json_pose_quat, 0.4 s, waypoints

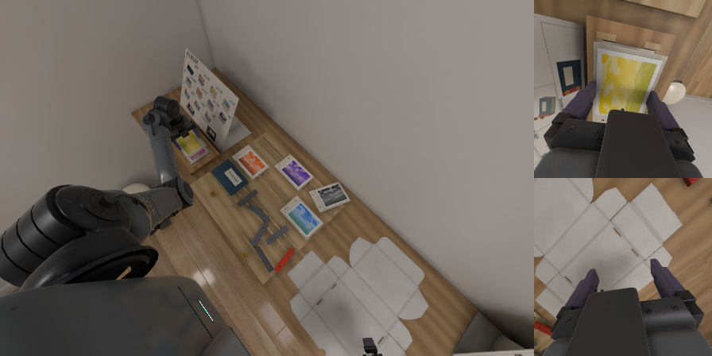R 251 -356 132, 27 -20 -94, -56 -83 2, 94. L 296 678 106, 0 0 -100, -100 5 0, 91. Base. Head 47 66. Camera 201 43 867, 28 30 -91, 73 -68 0
{"right": {"position": [0.251, -0.356, 0.132], "rotation": [0.058, 0.942, -0.290, 0.160], "gripper": 0.094}, "left": {"position": [0.296, 0.678, 0.106], "rotation": [0.002, -0.689, 0.725, 0.000], "gripper": 0.091}, "base": [0.000, 0.000, 0.000], "head": [0.819, 1.152]}

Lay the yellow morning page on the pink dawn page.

{"right": {"position": [0.252, -0.356, 0.131]}, "left": {"position": [0.295, 0.678, 0.099], "gripper": 0.082}, "head": [0.818, 1.152]}
